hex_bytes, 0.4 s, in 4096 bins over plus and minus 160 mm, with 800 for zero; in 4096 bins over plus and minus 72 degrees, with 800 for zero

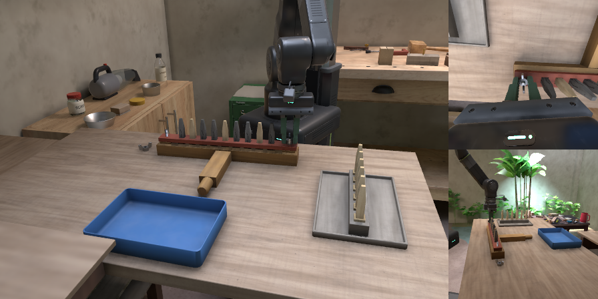R 156 401 935, 0 100 0, -99 0 12, 18. Base. Camera 469, -2 41 91, 100 4 0

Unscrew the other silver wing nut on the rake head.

800800800800800800ACD800800800
